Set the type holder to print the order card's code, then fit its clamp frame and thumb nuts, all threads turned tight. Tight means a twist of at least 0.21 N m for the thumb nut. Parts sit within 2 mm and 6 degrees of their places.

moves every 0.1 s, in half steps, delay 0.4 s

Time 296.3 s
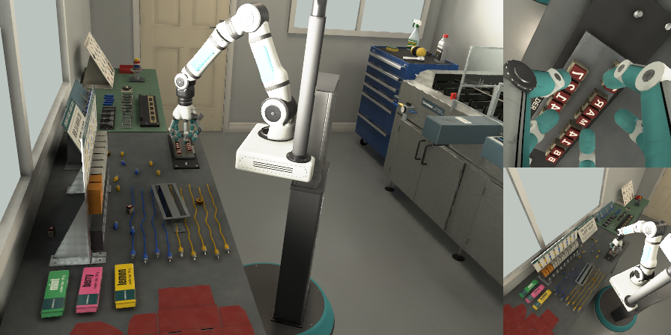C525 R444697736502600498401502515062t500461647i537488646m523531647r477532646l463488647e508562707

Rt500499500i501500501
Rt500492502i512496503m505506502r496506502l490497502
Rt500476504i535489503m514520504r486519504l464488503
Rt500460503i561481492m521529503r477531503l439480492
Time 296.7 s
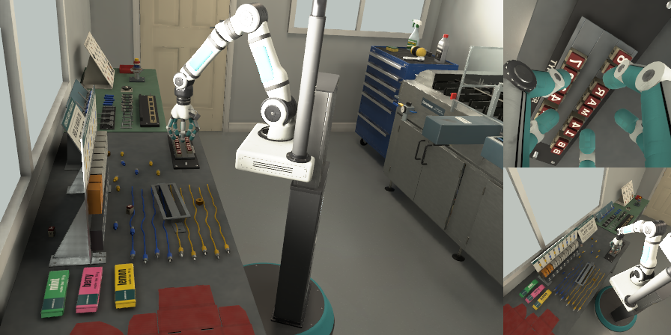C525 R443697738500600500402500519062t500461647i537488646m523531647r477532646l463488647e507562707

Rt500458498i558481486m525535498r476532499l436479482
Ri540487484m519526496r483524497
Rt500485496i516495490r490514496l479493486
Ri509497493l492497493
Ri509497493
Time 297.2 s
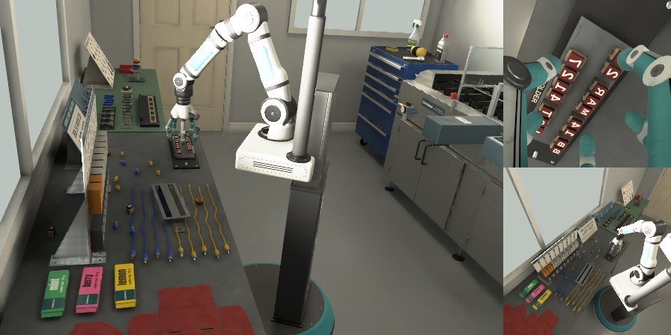C525 R442697738500600500402500519102t500440651i567478650m534547651r466547651l433478650e507562707

hold
R504498497t500505500m499499500r500499500
R503498483t500509500m497496500r503496500
R506498462500496502500t500512500m495493500r505493500
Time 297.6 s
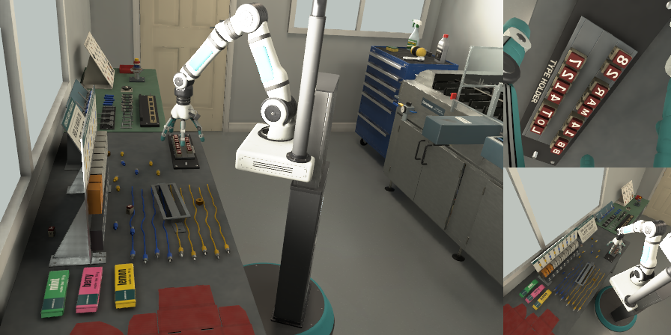C525 R442697738500600500402500519158t500410647i606466635m552572647r448571647l390464632e507562707

R507498424500492502500t500511500m494492500r506492500
R509498389500490500500t500508500m494492499r506492499
R509498368500488500500t500506500m494492499r506492499
R512498364498486500500t500504499m494492499r506492499
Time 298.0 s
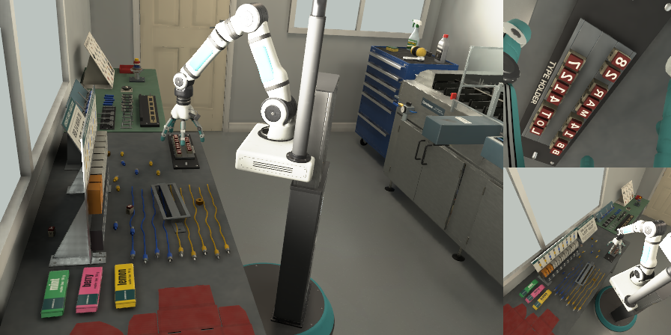C525 R443697737500600500402500519158t500414647i612464630m552571647r449571647l388463630e508562707

R512498364498486500500t500504500m494492500r503496500
R511498366498486500500t500506500m497496500r503496500
R511500366498486500500t500503500m500499500r501498500
R510500364498486500500t500504500i500500499m496494500r506492500l501501501
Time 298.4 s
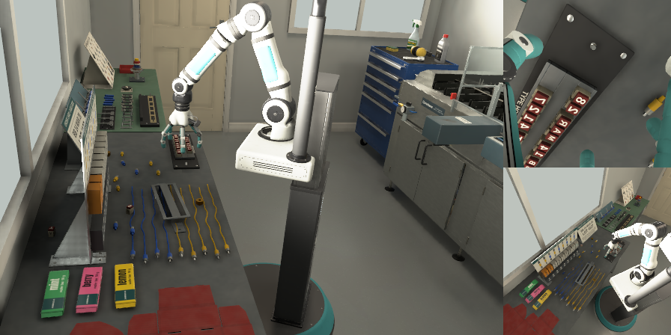C525 R444697715500600501401500512133t500426647i612464630m544561647r456560647l388463630e511559699

R510498364498486498500t500497500i501500499m499499500r501499500l499500500
R510498364498486498500t500501500m499499500r501499500
R511498366496486501500i503499497m500501500r500501500
R510498364496486501500t500511500i501499499m495493500r505492500l502501502
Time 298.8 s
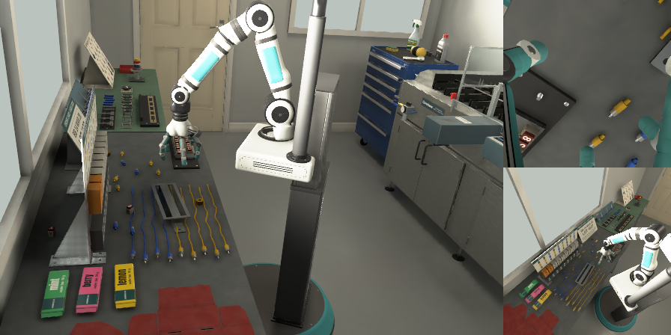C525 R446697689500600501400500503120t500431647i612464630m539554647r460555646l388463630e514558690

R511502366498488500500t500502500i503499497m500501500r499500500l500500499
R510506374498488500500t500501500m501501500r499501500
R508518409498490500500l497499497
R505526446498494498500l498499498
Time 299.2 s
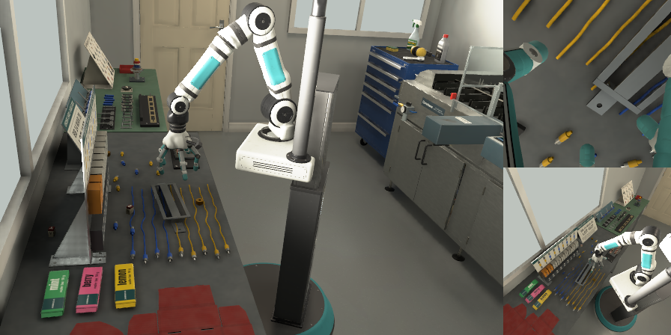C525 R447697659500600501400500492116t500431647i610464632m538552647r462552646l387463629e512559681

R500518478i503499497
R499506494l497499497
hold
R502498502
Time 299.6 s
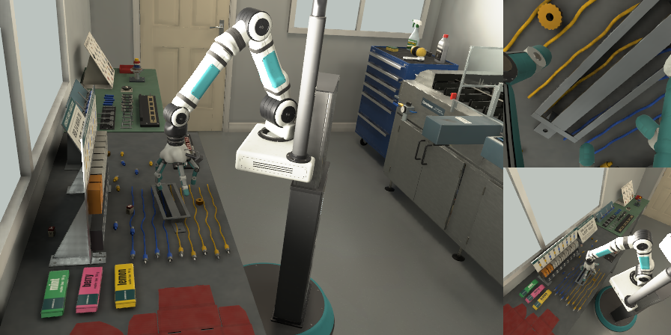C525 R449698632500600501401500483112t500436647i611464631m537552647r463551647l391465632e508563670

R500498500500498500500l497499497
R493506497500492500500
R486516492498484502500
R482524491498480502500
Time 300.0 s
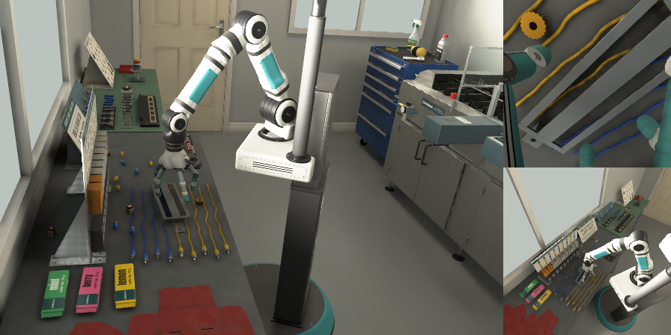C525 R449702627500600500402500482113t500435647i612464630m538552647r462552646l390464631e506565668

R484530493500480500500
R489532496500486500500
R495530497
R500524500500498500500
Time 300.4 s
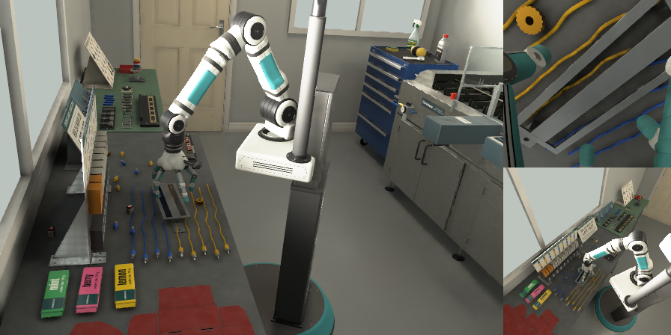C525 R448703626500600500403500476113t500435647i612464630m538552647r462552646l389464631e504566666

R502516502
R502506502
hold
hold
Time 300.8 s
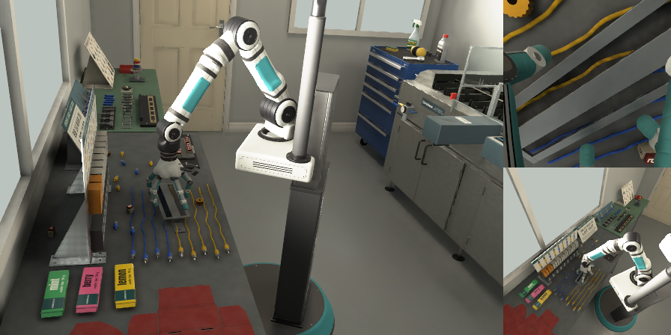C525 R445710624500600500406500466113t500435647i612464630m538552647r462552646l389464631e499570663

hold
hold
Rt500503500i501500499m498497500r502497500l498500498
Rt500507500m496494500r503496500
Rt500510500m494492500r503496500
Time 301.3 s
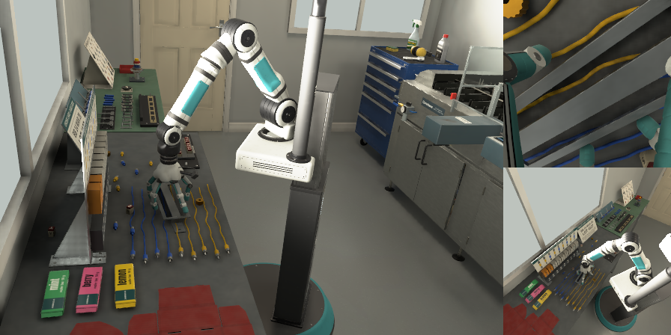C525 R445713624500600500406500465113t500435647i612464630m538552647r462552646l389464631e498571662

Rt500508500m497496500r503496500l498499498
Rt500502500m500501500r503496500
Rt500498500m501501500r503496500
Rt500503500i501499498m498497500r501498500
Rt500507499i499500501m496494500r503496500l501500501
Rt500509499i495501504m496494500r503496500l506502505
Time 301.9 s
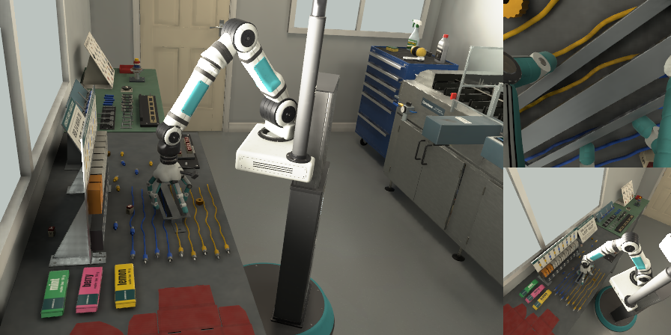C525 R445713624500600500406500465102t500442647i611464631m534548647r465548646l389464631e498571662

Ri494502505r503495500l508502507
Rt500508499i493502505m497494499r503494500l507502506
Ri494502505l506502505
R500496502i494502504l505502504
R500492502i494502504
R502480502
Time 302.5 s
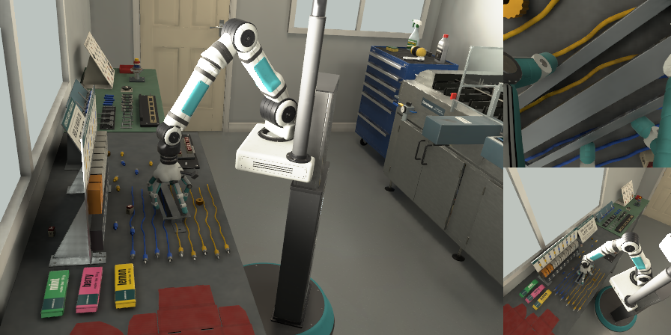C525 R445713624500600500406500465099t500443647i606466636m533547647r466547647l394466635e498571662

R502462502i496501502r502494499
R502446514i496501502
R500432535
R499440563500502500500i496501502m498494500
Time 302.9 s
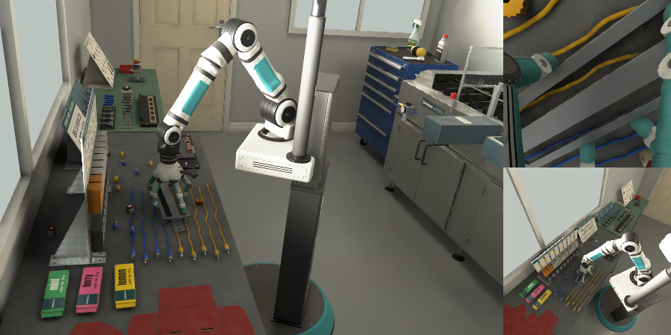C525 R445712624500600500406500465099t500443647i599468640m533547647r466547647l399467639e498571662

R498466590
R497490608500504500500i496501502m499493500r501494500
R496498613
R498498612502504500500
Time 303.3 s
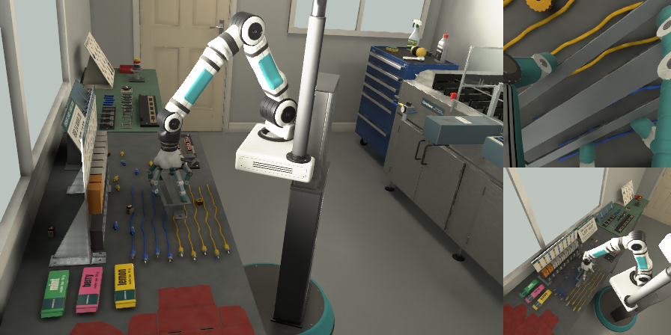C525 R445702628500600500406500465099t500443647i595469643m533547646r466547646l400468640e504566667

R498498612502504500500
R498498612i498501500
R498498612502502500500
R495498611502504502500
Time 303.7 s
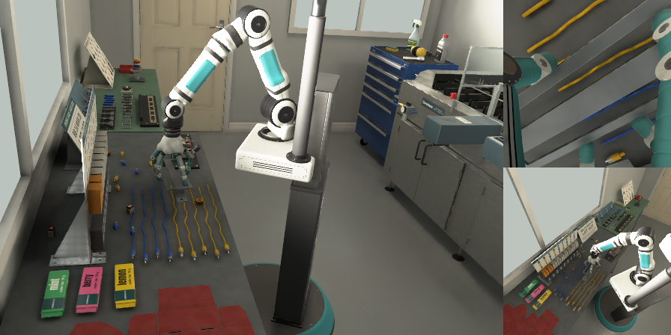C525 R444698652500600499405500468099t500443647i591470645m534546647r466547647l400468640e508561678

R495498611502504502500
R498498612502504500500
R498496612
R496498613500502500500
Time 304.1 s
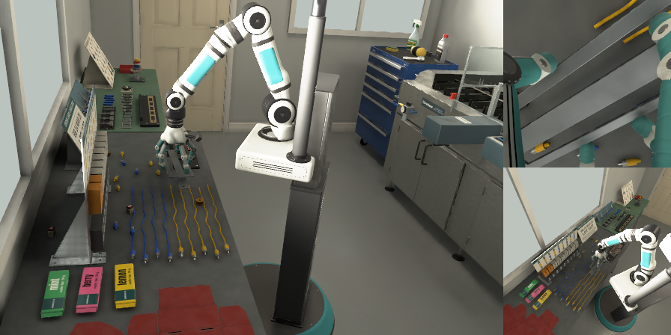C525 R443698676500600499405500470099t500443647i588471645m534546647r466547647l400468640e510560686

R496498613502504500500
R496498613502504502500
R496496613502504502500
R498498614
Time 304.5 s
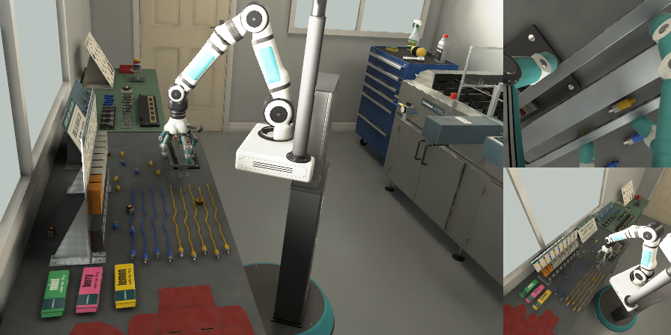C525 R442698697500600499404500472099t500443647i588471645m534546647r466547647l400468640e510559694

R496498613502502500500
R495504607502504500500
R497514596
R498526569
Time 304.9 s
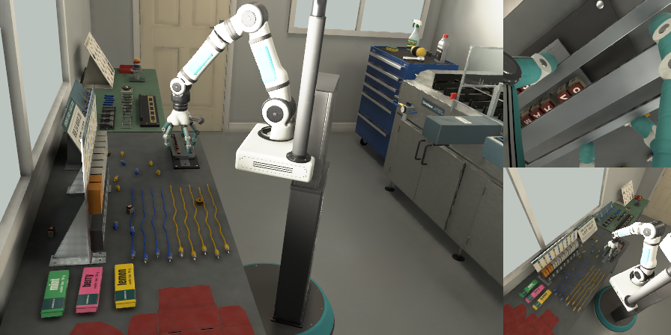C525 R441698721500600499403499475099t500443647i588471645m534546647r466547647l400468640e508561702

R500536535
R502530510
R502514502
hold
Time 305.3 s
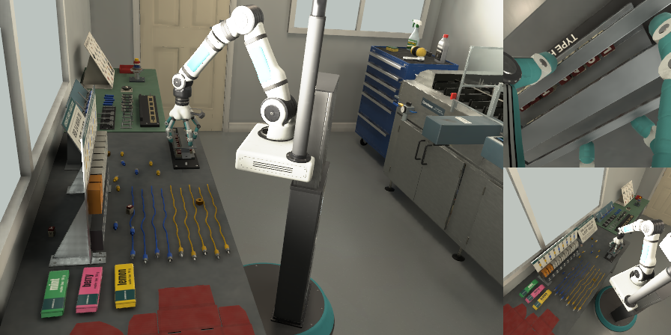C525 R440700744500600499403500477099t500443647i588471645m534546647r466547647l400468640e504564711

Rm499493499r500493499
hold
R500498498500502500500
hold
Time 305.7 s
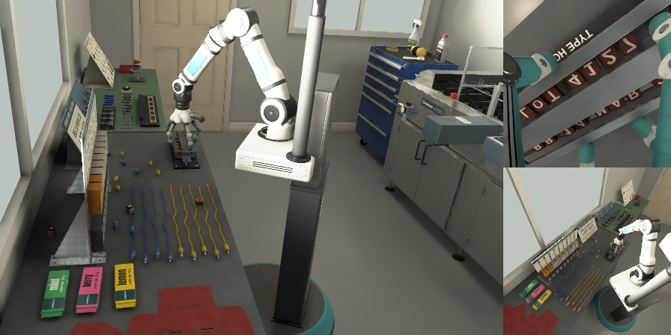C525 R440706749500600500403500477099t500443647i588471645m534546647r466547647l400468640e500568715

R500500498500502500500
R500504500
R500506500
R502508500
hold
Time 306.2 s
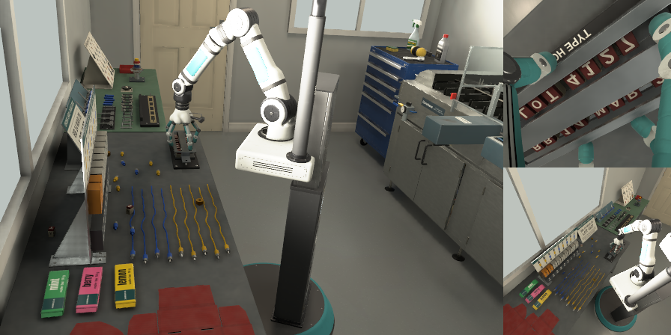C525 R440706749500600500403500478099t500442647i588471645m534546647r465546646l400468640e499568715

R504502499
hold
R502498500
hold
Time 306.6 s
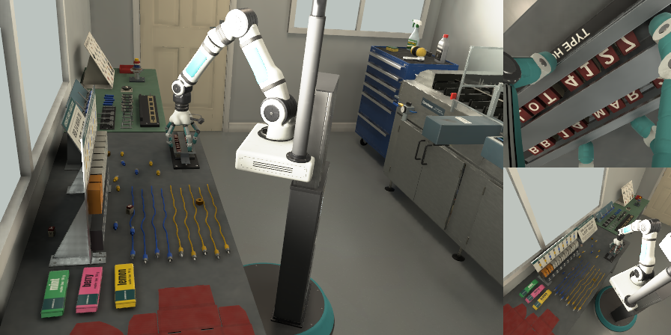C525 R440708748500600500402500478099t500442647i588471645m533546646r465546646l400468640e498568715

hold
hold
R502498502m500494500r502495500
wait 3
R502502500t500504500m500497500r500497500
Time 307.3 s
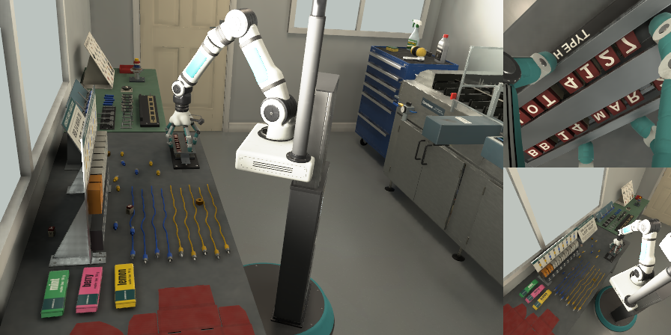C525 R440708748500600500402500478099t500442647i588471645m533546646r465546646l400468640e498569716

R502506500t500499500m499500500r499500500
R502506500m500501500
Rm501501500r499501500
Rt500499500r499501500
